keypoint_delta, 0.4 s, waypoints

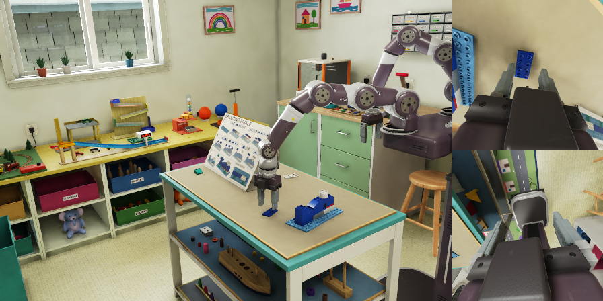R 658 566 1835, 0 100 0, 85 0 53, 94. L 127 685 1421, -1 100 0, -78 -1 62, 49. Base. Camera 731, -2 31 95, 100 5 0

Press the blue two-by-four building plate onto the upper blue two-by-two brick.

R500500500 L507500496 B500500500
